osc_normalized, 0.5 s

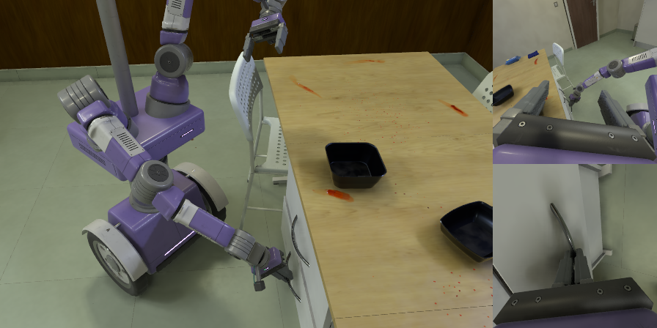R 674 -9 461, 46 46 -76, -54 -54 -65, 8. L 378 217 1034, 45 -82 -35, -87 -30 -40, 94. Camera 1024 -623 1512, -49 58 -65, 76 64 0

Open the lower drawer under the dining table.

[-0.437, -0.426, -0.006, 0.000, 0.000, 0.000, 0.99, 0.525, -0.067, -0.348, 0.217, 0.197, 0.302, 0.23]
